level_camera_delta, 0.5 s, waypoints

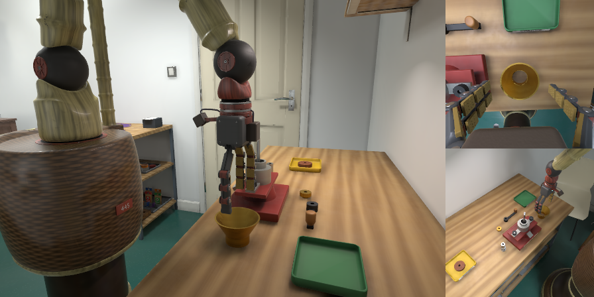R 24 241 554, 0 100 0, -36 0 -93, 117. Base. Camera 346, -1 23 97, 100 3 0

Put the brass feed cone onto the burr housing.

R500548500499500500473 B500500500
